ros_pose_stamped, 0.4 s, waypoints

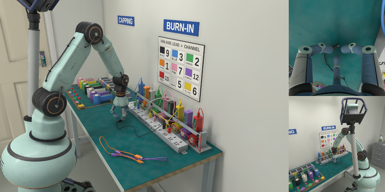R 371 129 25, -4 -1 -100, 78 -62 -2, 24, tips 0 -19 133, 17 10 133, -17 10 133. Base. Camera -134 -1077 683, 45 81 -37, 87 -49 -1
pose: {position: {x: 0.3711, y: 0.1290, z: 0.0251}, orientation: {x: -0.901, y: -0.434, z: 0.019, w: 0.003}}
gripper: {position: 0.0236}
thumb: {thumb_x: 0.0000, thumb_y: -0.0194, thumb_z: 0.1329}
index: {index_x: 0.0174, index_y: 0.0101, index_z: 0.1331}
middle: {middle_x: -0.0171, middle_y: 0.0100, middle_z: 0.1327}
base: {forward: 0.0000, left: 0.0000, turn_left: 0.000}

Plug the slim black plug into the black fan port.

pose: {position: {x: 0.3616, y: 0.1280, z: 0.0223}, orientation: {x: -0.899, y: -0.438, z: 0.019, w: 0.002}}
gripper: {position: 0.0237}
thumb: {thumb_x: 0.0000, thumb_y: -0.0193, thumb_z: 0.1322}
index: {index_x: 0.0176, index_y: 0.0100, index_z: 0.1333}
middle: {middle_x: -0.0164, middle_y: 0.0093, middle_z: 0.1320}
